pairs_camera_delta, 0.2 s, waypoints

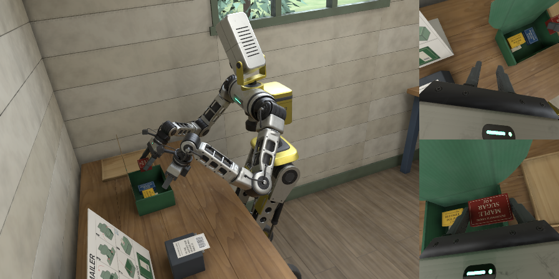R -316 114 1530, -59 80 12, -36 -39 85, 85. L -160 164 1212, -45 71 54, 27 -46 84, 34. Base. Camera 892, -10 -89 -45

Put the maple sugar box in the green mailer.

R: position x=+3 y=+45 z=-22 rotation rx=+2.8 ry=+2.8 rz=-6.2 grip=-3 | L: position x=+0 y=+0 z=+0 rotation rx=+0.1 ry=+0.0 rz=+0.0 | base forward=+0 left=+0 turn_left=+0.0
